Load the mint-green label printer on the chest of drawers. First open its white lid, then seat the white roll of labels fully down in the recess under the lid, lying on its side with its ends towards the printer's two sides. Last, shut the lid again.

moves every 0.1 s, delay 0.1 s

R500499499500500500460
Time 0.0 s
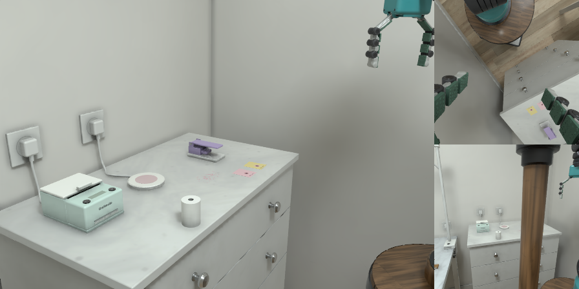C518 R602526469500600500403500477116

R495501498500499500460
R488503497501498501460
R474507495503497502500
R460511493504495503460
R449515491505493504460
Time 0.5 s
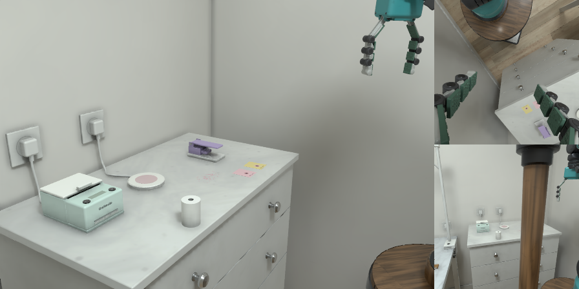C518 R592529468498600504404499472082

R444516490506492505465
R442516489506492506500
R443517489505493506500
R443517489505493506500
R442517490506492505500
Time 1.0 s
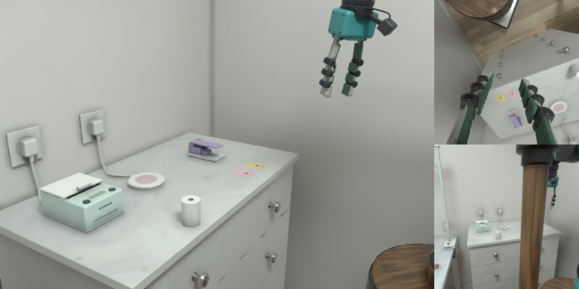C518 R562539463489598514409496460047

R442517489506492505500
R443517489505492505500
R443517490505492506500
R443517490505492506500
R443516490506492505500
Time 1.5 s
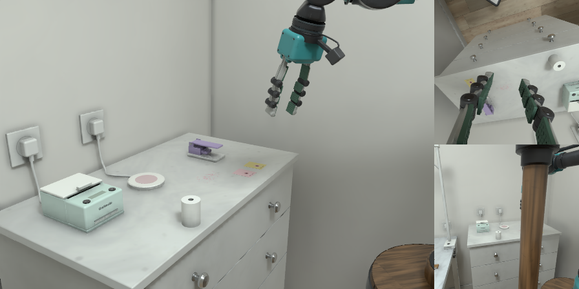C518 R532548458479595522416494446047

R443516490506492505500
R443517490506492505500
R443517490505492506500
R443517490505492506500
R444517491506492505500
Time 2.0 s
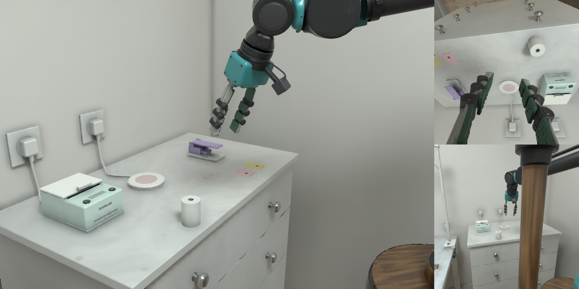C518 R499559452467590529426494433047

R443517491506492505500
R443516491506492505500
R444516491506492505500
R444517490506492505500
R444517491506492505500
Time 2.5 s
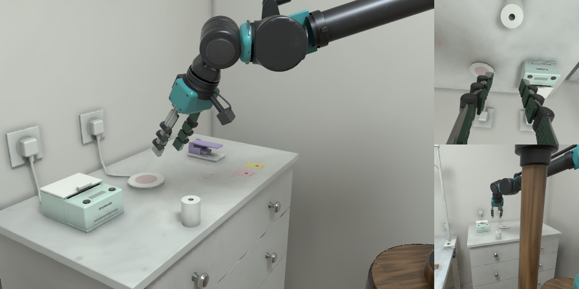C518 R471568448457584533435497424047

R444516491506492505500
R449515492505493505500
R455513493504494505500
R466510495504495504500
R478506497503496502500
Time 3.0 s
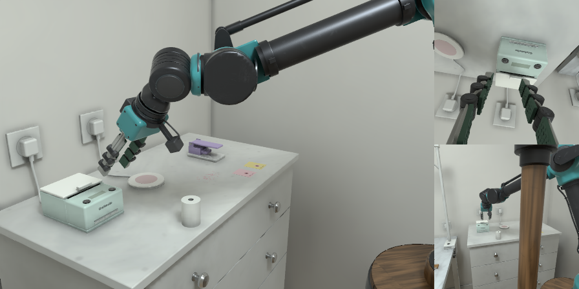C518 R445576444447578535445500417047

R489502499
R496499500500499501500
hold
R502498500
hold
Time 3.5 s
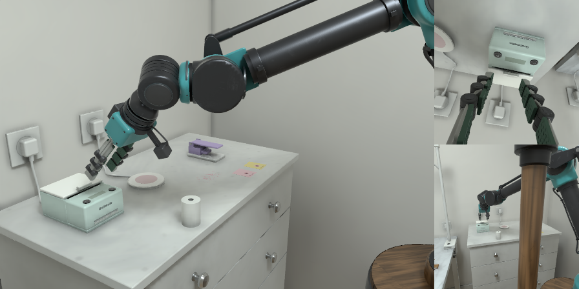C518 R442577444446577534447500415047

hold
hold
R502497500
R502496500
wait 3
R498502500
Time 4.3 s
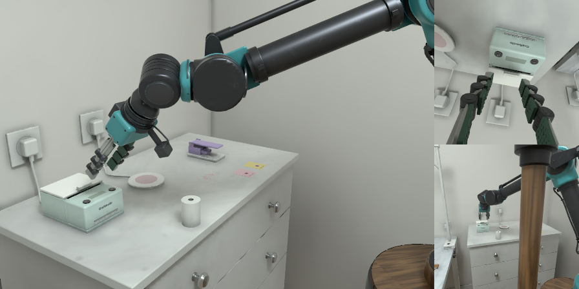C518 R443576444446577534447500415047

R493506501501500501500
R485511504501499502500
R480515505501499502500
R480517506
R484515505501500501500
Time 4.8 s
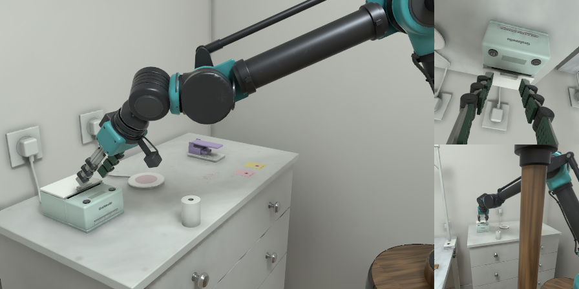C518 R434583446444575535447500415047

R490510504
R495505503
R499502502
R500500500
hold
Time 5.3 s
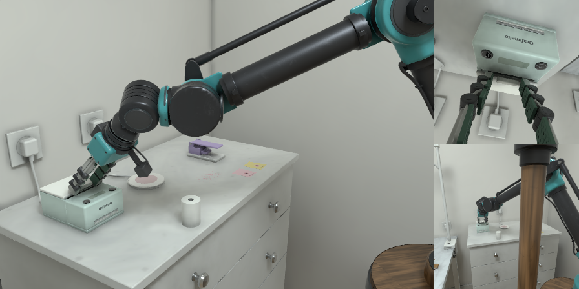C518 R431587448443575535447500415046

R501498499500500501486
hold
R501498500500500500500
hold
hold
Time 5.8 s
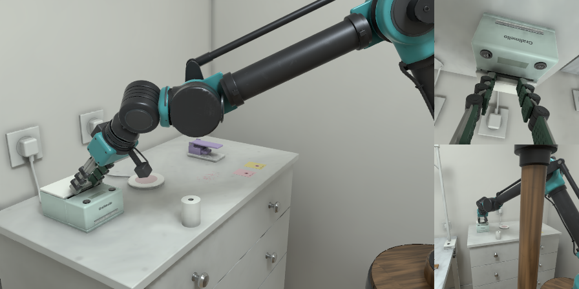C518 R431587447443574535447500415035

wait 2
R501495500500500499495
R500491500499500498500
R499485501498500497500
R497481502497500495500
R495478504497500495500
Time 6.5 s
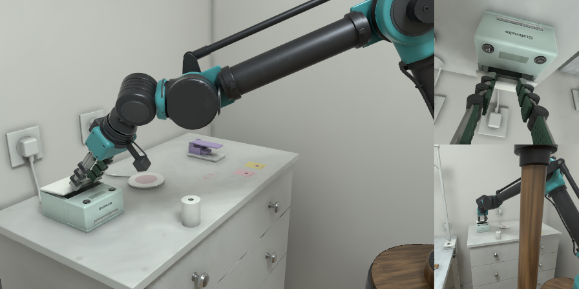C518 R430582448448579532447500415036

R492477505497500495500
R490479506497500495500
R489481507497500495500
R490485507498500496500
R492489506498500497511
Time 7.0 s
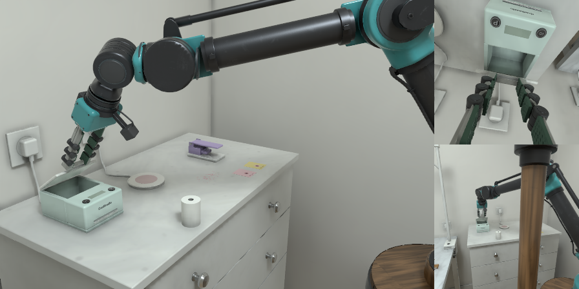C518 R425572451457586527448500415036

R495494503
hold
R500499500
hold
hold
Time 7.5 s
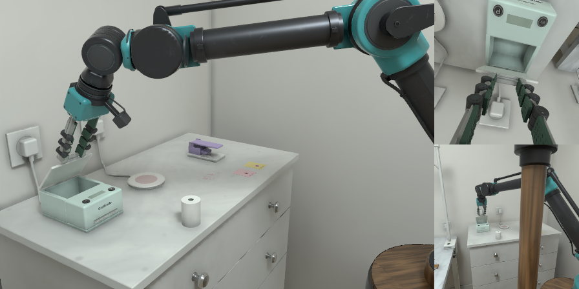C518 R424571452458587526448500415047

R503499500
R510501495
R517503490
R517506490
R511510494
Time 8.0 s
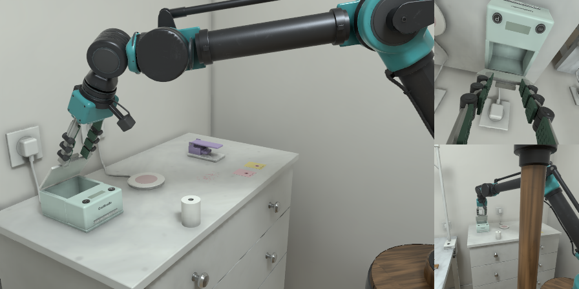C518 R429573449457586526448500415047

R500511500
R491508505
R486499509
R484489510
R484486510
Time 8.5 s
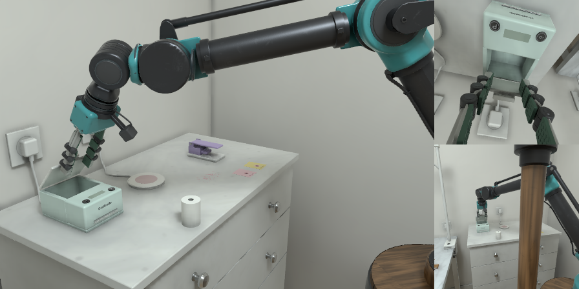C518 R424575452458587526448500415047

R484488510
R485491510
R485493509
R488496508
R490498506
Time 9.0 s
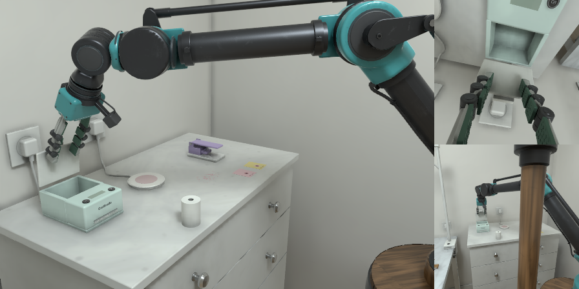C518 R416571457458587526448500415047

R494498504
R496498502
R499498501
hold
hold
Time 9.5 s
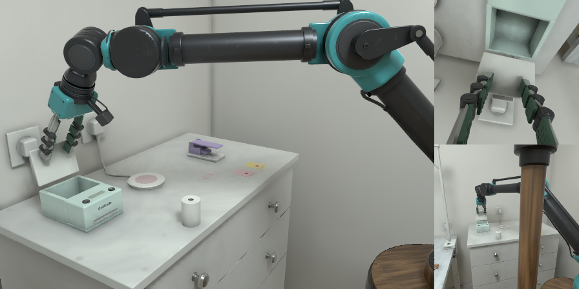C518 R414572458457587526448500415047

R508498496501502500513
R517497490501505500500
R531497483501510501500
R542500478502515501500
R551504475503518501500
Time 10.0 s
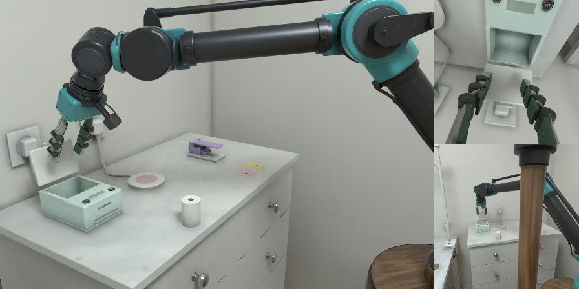C518 R428572451461585535434501425060

R554508476503521501500
R556510477503523502500
R557511478503524501500
R557512478503524501500
R556513479503524501500
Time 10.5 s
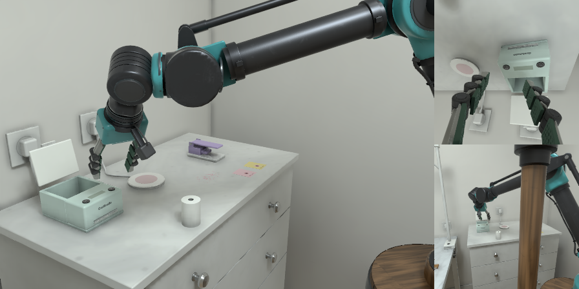C518 R457578439476581553409501458060

R556513479503524501500
R556512479503524500500
R555512480502523500500
R550511481502521501500
R538508486502517500500
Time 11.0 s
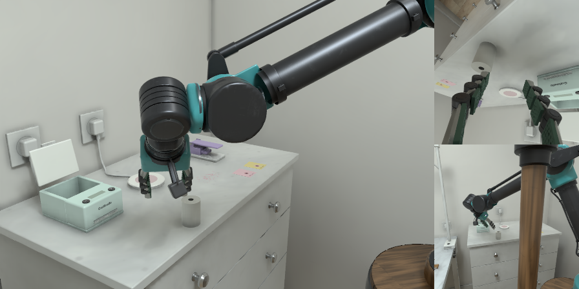C518 R482585429495578562400499493060

R524504491501511499500
R512502496500506499500
hold
hold
hold
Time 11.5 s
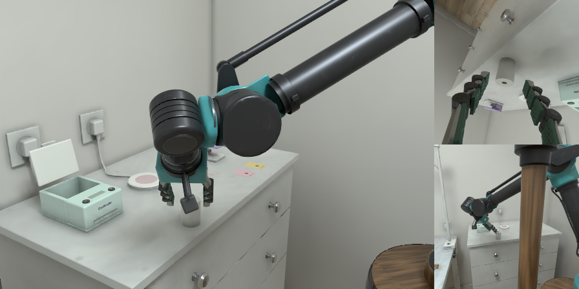C518 R488586427502578563400500503060

R501501502
R501503505
R501508509
R501512513500500500493
R501514515
